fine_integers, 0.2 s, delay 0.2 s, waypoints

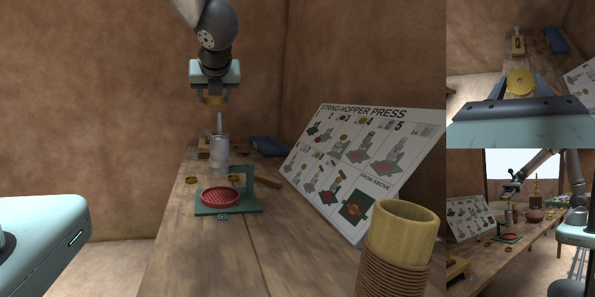R 409 345 1049, 1 85 -53, 100 -1 0, 59. Base. Camera 382 -229 1052, 9 96 -25, 100 -9 -1
40916,34481,104942,-16219,-16006,-9002,5891,0,0,0

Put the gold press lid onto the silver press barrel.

42061,29582,104525,-14384,-17179,-7912,4891,-2,32,0
